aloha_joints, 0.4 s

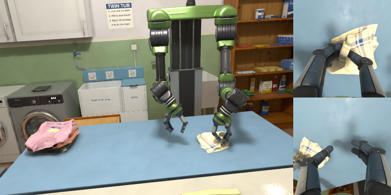R joints 10 2 116 41 -95 129, 489 -209 942, 1 10 -100, -59 -80 -8, 45, tips 0 -31 145, 12 31 146, -12 30 147. L joints -17 19 85 38 -98 104, 547 17 891, 0 4 -100, -19 -98 -4, 0, tips 0 9 146, 12 -7 147, -12 -8 148. Torso joints 668. Base. Camera 1482 -430 1458, -95 7 -31, 9 99 -6
[-0.290, 0.334, 1.491, 0.666, -1.718, 1.808, 0.00, 0.000, 0.009, 0.146, 0.012, -0.007, 0.147, -0.012, -0.008, 0.148, 0.181, 0.028, 2.022, 0.711, -1.655, 2.251, 0.36, 0.000, -0.031, 0.145, 0.012, 0.031, 0.146, -0.012, 0.030, 0.147, 0.668, 0.000, 0.000, 0.000]

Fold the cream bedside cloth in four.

[-0.291, 0.330, 1.556, 0.673, -1.765, 1.847, 0.00, 0.000, -0.021, 0.128, 0.012, 0.016, 0.135, -0.012, 0.017, 0.135, 0.181, 0.028, 2.021, 0.711, -1.655, 2.251, 0.36, 0.000, -0.032, 0.145, 0.012, 0.032, 0.146, -0.012, 0.031, 0.146, 0.668, 0.000, 0.000, 0.000]
